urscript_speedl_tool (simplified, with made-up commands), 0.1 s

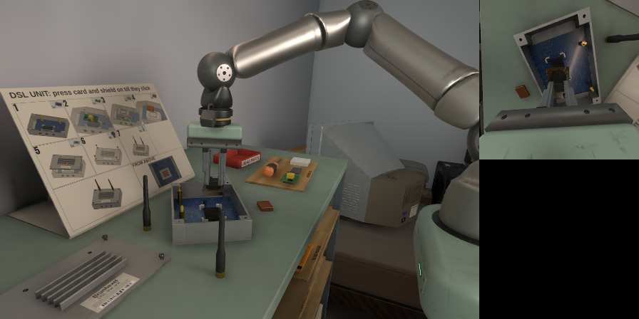R -45 234 659, 0 100 0, -100 0 0, 19. Base. Camera 322, 1 28 96, 100 -4 0

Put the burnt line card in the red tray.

speedl(in_tool([-0.142, 0.011, -0.005, -0.01, 0.00, 1.83]), a=5)
rq_move(255)
set_base([0.000, 0.000, 0.00])
